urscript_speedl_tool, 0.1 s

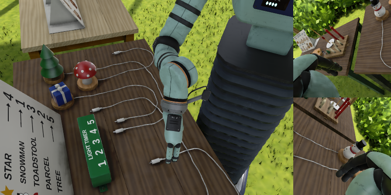R 85 576 343, 0 100 0, -16 0 -99, 40, tips 13 13 105, 20 64 106, 5 66 105. L 480 469 294, 0 100 0, 40 0 92, 81, tips 13 10 103, 18 -89 104, 3 -90 105. Base. Camera 777, 2 74 68, 100 -3 0

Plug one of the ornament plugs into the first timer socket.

speedl(in_tool([-0.048, -0.057, 0.110, 0.00, -0.01, -0.40]), a=5) # right
rq_move(178) # right
set_thumb([0.000, 0.000, 0.000]) # right
set_index([0.000, -0.010, 0.000]) # right
set_middle([0.000, 0.000, 0.000]) # right
speedl(in_tool([0.000, 0.000, 0.000, 0.00, 0.00, 0.00]), a=5) # left
rq_move(0) # left
set_thumb([0.000, 0.000, 0.000]) # left
set_index([0.000, 0.000, 0.000]) # left
set_middle([0.000, 0.000, 0.000]) # left
set_base([0.000, 0.000, 0.00])
